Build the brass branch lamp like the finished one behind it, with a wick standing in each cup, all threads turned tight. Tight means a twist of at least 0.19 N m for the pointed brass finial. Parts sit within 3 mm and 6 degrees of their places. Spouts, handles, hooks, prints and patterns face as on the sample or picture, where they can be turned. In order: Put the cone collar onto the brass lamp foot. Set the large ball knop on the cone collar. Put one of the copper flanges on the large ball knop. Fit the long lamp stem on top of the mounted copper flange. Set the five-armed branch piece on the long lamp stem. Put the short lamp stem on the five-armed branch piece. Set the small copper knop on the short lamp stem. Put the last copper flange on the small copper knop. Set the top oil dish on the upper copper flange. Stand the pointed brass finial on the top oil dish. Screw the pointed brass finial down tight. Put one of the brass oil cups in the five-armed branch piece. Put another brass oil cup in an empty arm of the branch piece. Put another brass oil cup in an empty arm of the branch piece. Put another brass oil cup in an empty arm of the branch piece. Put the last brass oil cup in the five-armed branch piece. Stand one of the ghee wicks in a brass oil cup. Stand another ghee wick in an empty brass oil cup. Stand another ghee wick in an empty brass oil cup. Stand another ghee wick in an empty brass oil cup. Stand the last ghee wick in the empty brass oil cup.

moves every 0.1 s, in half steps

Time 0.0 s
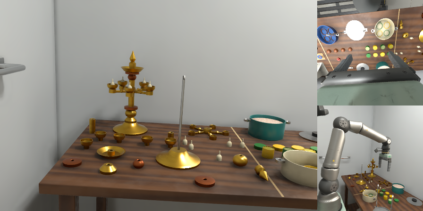C513 R638513463500600500400500502110e634436375

hold
B500501503
B500504512
B500507523
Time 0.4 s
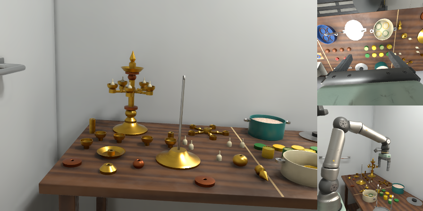C513 R635513463500600500400500500110e633436375

B500511534
B500514545
B501517554
B502520561
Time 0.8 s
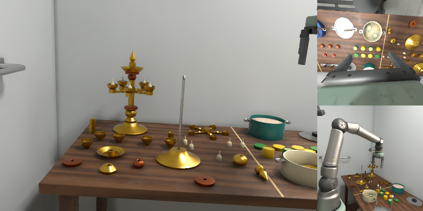C513 R611513462500600500401500485110e623436374

B503522567
B505523572
B506524576
B507524577
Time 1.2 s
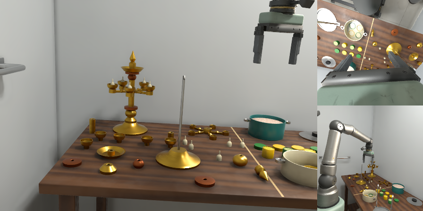C513 R575513455500600500407500463110e607436372

B509523576
B510521573
B510519568
B510517563
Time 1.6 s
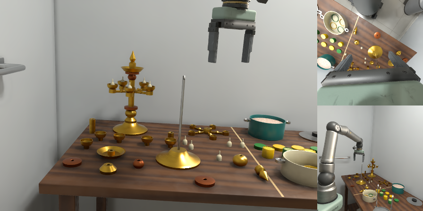C513 R542513443500600500417500444110e592436369

B510515555
B509512546
B507509537
B505506527
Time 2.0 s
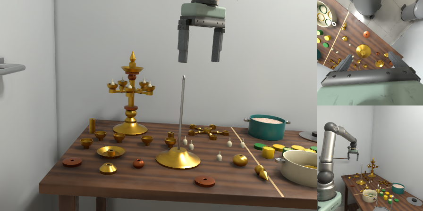C513 R525513434500600500425500434110e582436366

B503503515
hold
hold
hold
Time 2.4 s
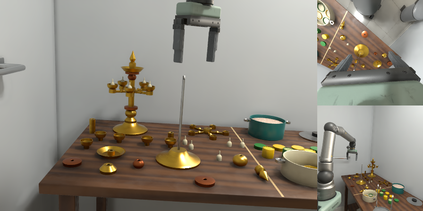C513 R522513432500600500427500432110e580436365

hold
hold
R497492514499498498500
R491486531498494497500
R481488548494486494500
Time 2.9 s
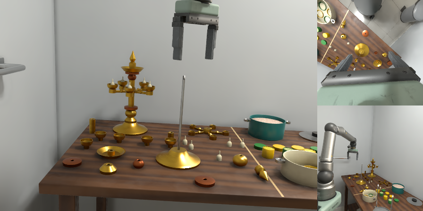C513 R521511435501600499428500430110e577437367

R469496555490480492500
R461512551489474486500
R458528538488470484500
R457540525490470485500
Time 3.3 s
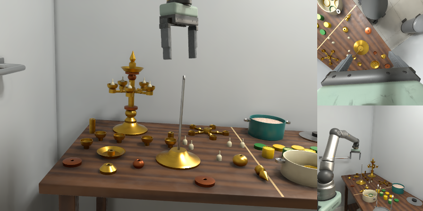C513 R514512445510599493441500420110e560445379

R457548518492470484460
R456552509492470484460
R458556505492470484467
R459558502494470483500
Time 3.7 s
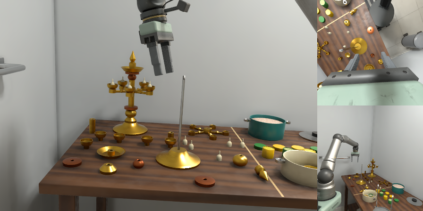C513 R504523448524597490461500408066e546455386

R460562500495470482500
R458564498495470482500
R460562497495470482500
R460564497498470482500
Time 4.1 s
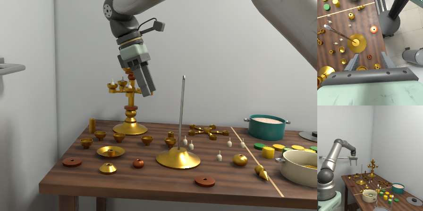C513 R494538448542591494486499401066e533466390

R461566494500470481500
R461566494500470481500
R459566495501470483500
R461568494503468482500
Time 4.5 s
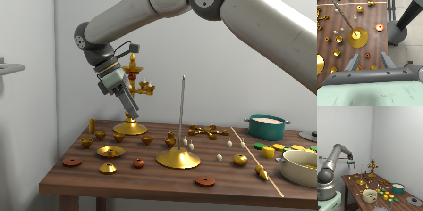C513 R486551447553585503507500400066e522480390

R461568494504468481500
R460568492505470482500
R460570492505470482500
R461568494506472484500
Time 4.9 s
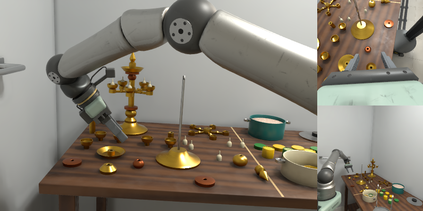C513 R477566446562576519530500405066e512496387

R465562494506474487500
R475546494505482490500
R482532497504488495500
R491516501502494499500
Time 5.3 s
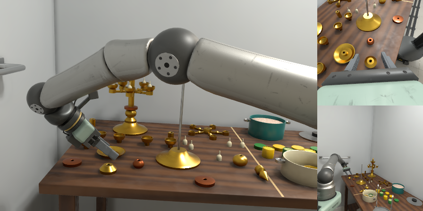C513 R470579444565568534546500411066e507508384

hold
hold
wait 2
R500508500
R500514500
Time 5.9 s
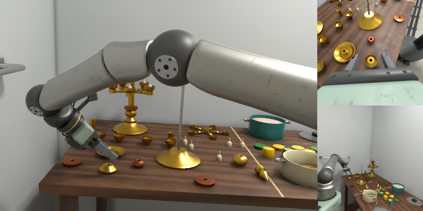C513 R470580444564568534547500412066e507508384

R500522500
R500528500
R500530500
R500530500
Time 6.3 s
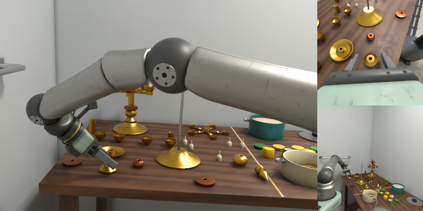C513 R470586444564568534547500412066e506512385

R500524500
R500516500
R500510500
R500506500
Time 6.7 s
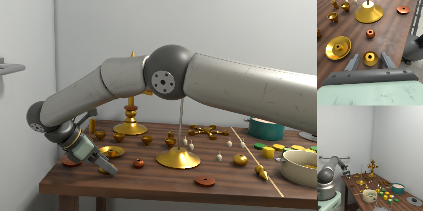C513 R470590444564568534547500412066e506515385

hold
R500500500500500500460
R500500500500500500460
R500500500500500500460
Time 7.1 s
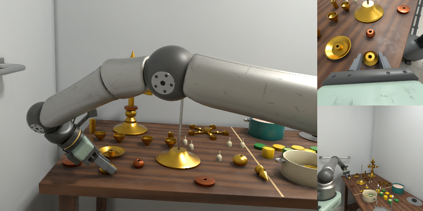C513 R470590444564568534547500412047e506515385

R500500500500500500490
R500500500500500500490
R500500500500500500490
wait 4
R503484501
R507464503
R517438508e505448490
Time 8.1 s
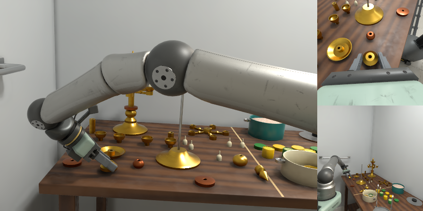C513 R471587445564569534547500412048e506511385

R527422513
R536412515
R543410520
R547412522499498498500
